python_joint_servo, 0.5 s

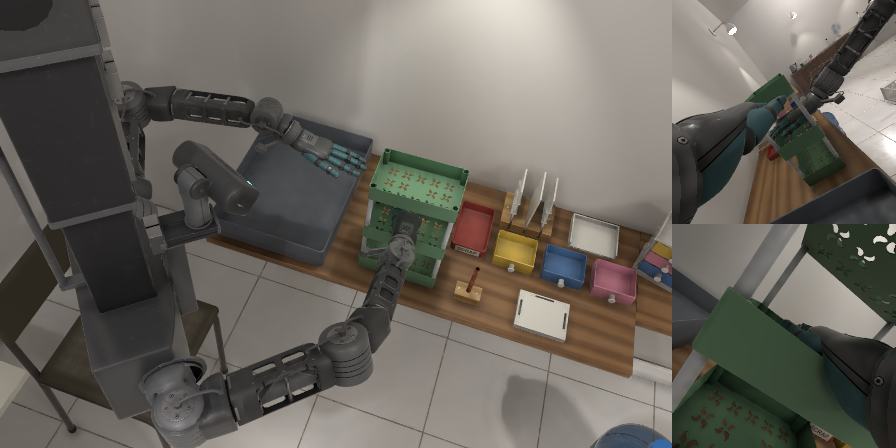R joints 95 4 -119 59 38 -1 71, 724 140 112, 36 38 -85, 55 65 53, 28, tips 56 104 74, 27 143 97, 4 152 103, -17 146 97. L joints 133 80 -126 115 -69 34 165, 545 277 246, 30 -25 -92, -69 61 -39, 28, tips 55 -104 74, 26 -141 100, 4 -153 102, -18 -145 97. Torso joints 209. Base. Camera 61 -747 1500, 28 55 -79, 92 -38 6
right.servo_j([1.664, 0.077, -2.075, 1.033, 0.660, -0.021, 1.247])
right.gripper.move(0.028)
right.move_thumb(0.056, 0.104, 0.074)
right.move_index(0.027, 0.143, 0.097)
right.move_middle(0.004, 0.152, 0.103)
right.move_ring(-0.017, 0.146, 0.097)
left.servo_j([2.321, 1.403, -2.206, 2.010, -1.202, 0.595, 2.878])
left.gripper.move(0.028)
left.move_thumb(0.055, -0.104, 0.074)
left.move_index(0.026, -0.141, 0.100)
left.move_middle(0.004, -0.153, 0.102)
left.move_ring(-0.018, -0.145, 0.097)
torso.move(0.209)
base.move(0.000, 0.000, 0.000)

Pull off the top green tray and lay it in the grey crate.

right.servo_j([1.595, 0.090, -2.027, 1.036, 0.618, -0.039, 1.211])
right.gripper.move(0.016)
right.move_thumb(0.055, 0.104, 0.074)
right.move_index(0.026, 0.130, 0.111)
right.move_middle(0.004, 0.153, 0.101)
right.move_ring(-0.017, 0.144, 0.099)
left.gripper.move(0.038)
left.move_thumb(0.075, -0.076, 0.091)
left.move_index(0.024, -0.131, 0.109)
left.move_middle(0.004, -0.144, 0.111)
left.move_ring(-0.017, -0.140, 0.102)
torso.move(0.207)
